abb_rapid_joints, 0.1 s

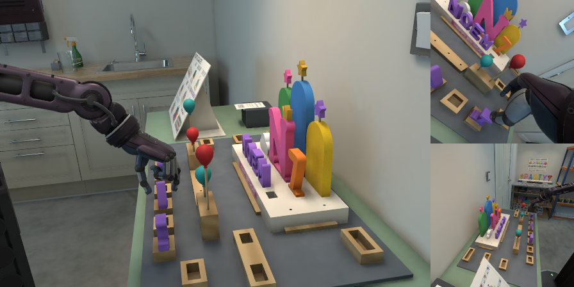R joints -54 31 34 107 35 -35 13, 183 -480 146, -3 -8 -100, 90 -43 0, 22, tips 13 16 104, 13 64 106, 6 37 62, -9 34 55, -18 32 50. Torso joints 928. Base. Camera -62 -1059 463, 51 79 -36, 83 -56 -6
MoveAbsJ [-53.7,30.9,34.3,107.0,34.9,-35.0,13.1], vmax, fine, tool0;
g_MoveTo 22.2;
Set_thumb [13.0,15.5,104.1];
Set_index [12.6,63.8,105.6];
Set_middle [5.6,37.0,61.8];
Set_ring [-8.6,34.2,54.8];
Set_little [-18.2,32.4,49.6];
Set_torso [927.9];
Set_base [0.0,0.0,0.0];

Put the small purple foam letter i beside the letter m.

MoveAbsJ [-52.5,32.3,31.2,98.9,37.3,-28.3,10.1], vmax, fine, tool0;
Set_thumb [13.1,16.2,104.1];
Set_middle [5.6,36.1,61.2];
Set_ring [-8.6,34.2,54.3];
Set_little [-18.0,32.4,49.6];
